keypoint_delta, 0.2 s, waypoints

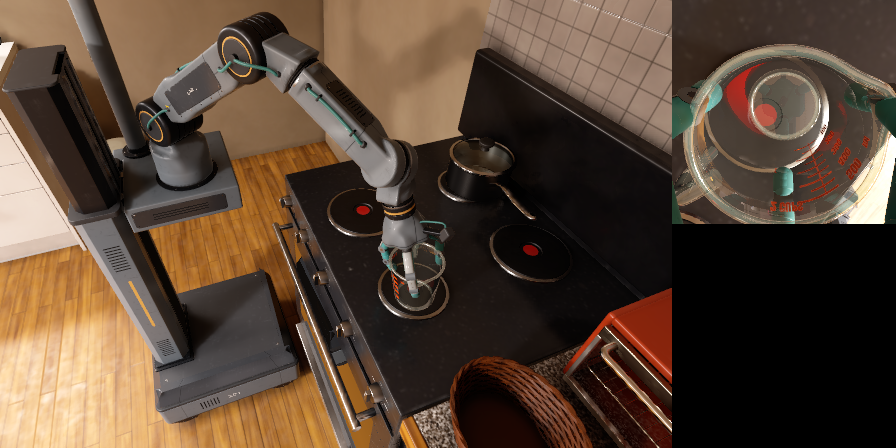R 165 657 542, 28 94 -19, -89 19 -41, 96, tips 0 -58 146, 48 29 146, -47 26 147. Camera 1656, 0 69 72, 100 0 0

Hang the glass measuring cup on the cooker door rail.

R472467486490500480509499510t500513500i477486498m525488496
